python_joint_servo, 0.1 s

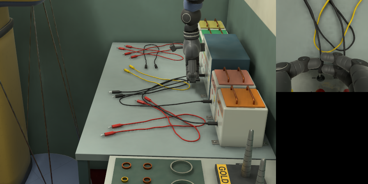R joints 81 38 -109 97 -65 -15 62, 757 -218 37, 8 -1 -100, 7 100 0, 0, tips 0 -14 159, 15 6 161, -15 10 161. Torso joints 889. Base. Camera 604 -1704 682, -4 90 -43, 100 5 0
arm.servo_j([1.411, 0.658, -1.894, 1.686, -1.130, -0.254, 1.075])
arm.gripper.move(0.000)
arm.move_thumb(0.000, -0.014, 0.159)
arm.move_index(0.015, 0.006, 0.161)
arm.move_middle(-0.015, 0.010, 0.161)
torso.move(0.889)
base.move(0.000, 0.000, 0.000)

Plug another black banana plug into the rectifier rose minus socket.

arm.servo_j([1.413, 0.654, -1.901, 1.665, -1.117, -0.231, 0.976])
arm.move_thumb(0.000, 0.002, 0.148)
arm.move_index(0.015, -0.008, 0.152)
arm.move_middle(-0.015, -0.004, 0.152)
